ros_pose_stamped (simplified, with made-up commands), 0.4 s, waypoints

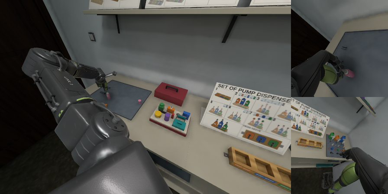R 332 -334 464, -1 0 -100, 100 0 -1, 96, tips 15 -12 123, 21 106 124, 4 106 125, -13 107 122, -28 104 102. L 137 807 107, 1 1 -100, -7 -100 -1, 4, tips 15 -37 124, 24 -57 125, 6 -56 125, -10 -43 56, -22 -42 51. Base. Head 58 40. Camera 65 73 590, 41 64 -65, 85 -53 0
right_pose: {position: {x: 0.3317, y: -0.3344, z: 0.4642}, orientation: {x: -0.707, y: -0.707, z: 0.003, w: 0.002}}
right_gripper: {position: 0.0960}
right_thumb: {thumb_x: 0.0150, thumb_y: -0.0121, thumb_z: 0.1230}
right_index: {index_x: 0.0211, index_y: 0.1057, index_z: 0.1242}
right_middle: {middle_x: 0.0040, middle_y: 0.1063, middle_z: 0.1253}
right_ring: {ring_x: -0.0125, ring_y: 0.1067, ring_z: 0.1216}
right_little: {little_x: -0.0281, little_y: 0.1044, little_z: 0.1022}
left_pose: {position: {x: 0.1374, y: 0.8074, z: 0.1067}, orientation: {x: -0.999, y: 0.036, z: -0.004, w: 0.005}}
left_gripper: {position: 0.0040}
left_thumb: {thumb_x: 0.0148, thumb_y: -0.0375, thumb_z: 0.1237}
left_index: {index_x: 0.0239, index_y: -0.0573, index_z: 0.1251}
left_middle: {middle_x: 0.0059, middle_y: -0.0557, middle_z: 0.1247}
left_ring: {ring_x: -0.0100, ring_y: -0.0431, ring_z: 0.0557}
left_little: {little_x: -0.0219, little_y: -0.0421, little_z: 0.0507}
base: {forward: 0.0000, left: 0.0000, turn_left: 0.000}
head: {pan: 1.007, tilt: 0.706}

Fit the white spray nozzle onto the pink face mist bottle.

right_pose: {position: {x: 0.3321, y: -0.3339, z: 0.4641}, orientation: {x: -0.707, y: -0.707, z: 0.003, w: 0.002}}
right_thumb: {thumb_x: 0.0149, thumb_y: -0.0120, thumb_z: 0.1231}
right_index: {index_x: 0.0211, index_y: 0.1056, index_z: 0.1243}
right_ring: {ring_x: -0.0126, ring_y: 0.1067, ring_z: 0.1216}
left_pose: {position: {x: 0.1391, y: 0.8091, z: 0.0985}, orientation: {x: -0.999, y: 0.036, z: -0.003, w: 0.004}}
left_gripper: {position: 0.0000}
left_thumb: {thumb_x: 0.0161, thumb_y: -0.0471, thumb_z: 0.1206}
left_index: {index_x: 0.0226, index_y: -0.0520, index_z: 0.1233}
left_middle: {middle_x: 0.0055, middle_y: -0.0521, middle_z: 0.1235}
left_ring: {ring_x: -0.0103, ring_y: -0.0425, ring_z: 0.0558}
left_little: {little_x: -0.0216, little_y: -0.0421, little_z: 0.0507}
base: {forward: 0.0000, left: -0.0001, turn_left: 0.000}
